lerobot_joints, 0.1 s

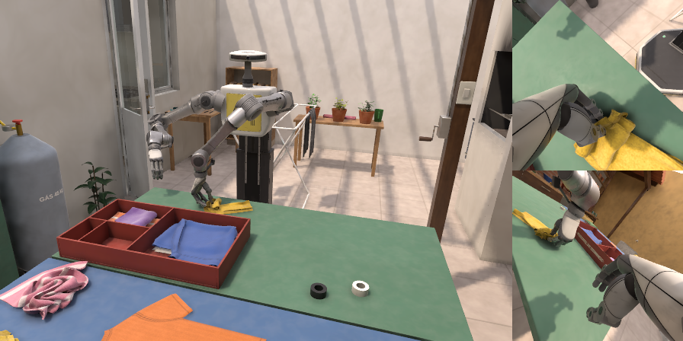R joints 2 66 -23 127 44 -38 18, 538 -330 901, 22 14 -97, 82 52 26, 40, tips 14 23 134, 25 79 135, 7 79 135, -11 79 131. L joints 100 11 -123 80 112 -42 -18, 604 -10 826, 4 60 -80, 6 79 61, 3, tips 17 -41 134, 25 -61 136, 7 -61 135, -11 -56 132. Torso joints 758. Base. Camera 2098 688 1595, -90 -28 -34, -30 95 2
{"right_j1.pos": 1.6, "right_j2.pos": 66.4, "right_j3.pos": -23.0, "right_j4.pos": 127.0, "right_j5.pos": 44.5, "right_j6.pos": -37.8, "right_j7.pos": 17.7, "right_grip.pos": 38, "right_thumb_x.pos": 14.0, "right_thumb_y.pos": 22.8, "right_thumb_z.pos": 134.0, "right_index_x.pos": 24.9, "right_index_y.pos": 78.5, "right_index_z.pos": 135.3, "right_middle_x.pos": 6.5, "right_middle_y.pos": 78.9, "right_middle_z.pos": 135.5, "right_ring_x.pos": -11.2, "right_ring_y.pos": 79.5, "right_ring_z.pos": 131.5, "left_j1.pos": 99.6, "left_j2.pos": 10.9, "left_j3.pos": -123.1, "left_j4.pos": 80.4, "left_j5.pos": 112.2, "left_j6.pos": -42.1, "left_j7.pos": -18.2, "left_grip.pos": 3, "left_thumb_x.pos": 17.0, "left_thumb_y.pos": -41.2, "left_thumb_z.pos": 133.8, "left_index_x.pos": 25.4, "left_index_y.pos": -60.7, "left_index_z.pos": 135.6, "left_middle_x.pos": 6.8, "left_middle_y.pos": -60.8, "left_middle_z.pos": 135.2, "left_ring_x.pos": -11.1, "left_ring_y.pos": -56.2, "left_ring_z.pos": 131.5, "t1.pos": 757.7, "forward.pos": 0.0, "left.pos": 0.0, "turn_left.pos": 0.0}

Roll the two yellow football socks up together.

{"right_j1.pos": 1.5, "right_j2.pos": 66.1, "right_j3.pos": -23.2, "right_j4.pos": 126.7, "right_j5.pos": 44.2, "right_j6.pos": -37.6, "right_j7.pos": 17.5, "right_grip.pos": 38, "right_thumb_x.pos": 14.3, "right_thumb_y.pos": 22.5, "right_thumb_z.pos": 134.0, "right_index_x.pos": 24.9, "right_index_y.pos": 78.5, "right_index_z.pos": 135.4, "right_middle_x.pos": 6.6, "right_middle_y.pos": 78.9, "right_middle_z.pos": 135.5, "right_ring_x.pos": -11.3, "right_ring_y.pos": 80.0, "right_ring_z.pos": 131.5, "left_j1.pos": 98.4, "left_j2.pos": 14.3, "left_j3.pos": -121.0, "left_j4.pos": 82.8, "left_j5.pos": 109.7, "left_j6.pos": -40.4, "left_j7.pos": -17.2, "left_grip.pos": 0, "left_thumb_x.pos": 21.1, "left_thumb_y.pos": -73.3, "left_thumb_z.pos": 117.8, "left_index_x.pos": 21.2, "left_index_y.pos": -42.2, "left_index_z.pos": 127.1, "left_middle_x.pos": 5.8, "left_middle_y.pos": -48.8, "left_middle_z.pos": 130.2, "left_ring_x.pos": -11.1, "left_ring_y.pos": -54.2, "left_ring_z.pos": 131.5, "t1.pos": 760.9, "forward.pos": 0.0, "left.pos": 0.0, "turn_left.pos": 0.0}
